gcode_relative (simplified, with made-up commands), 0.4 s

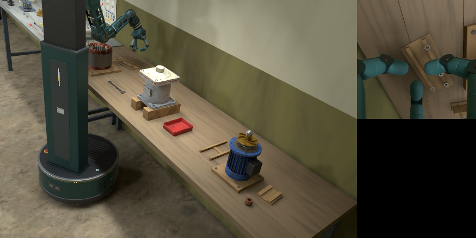R 453 -152 133, 0 0 -100, -27 96 0, 26, tips 0 -21 136, 18 11 136, -19 11 137. Base. Camera -1611 -1150 986, 82 25 -51, 37 -92 13

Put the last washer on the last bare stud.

G91 G1 X36.6 Y71.4 Z-24.1 A-0.4 B0.3 C12.4 S26.0
M100 (base) 0.4 0.0 0.0
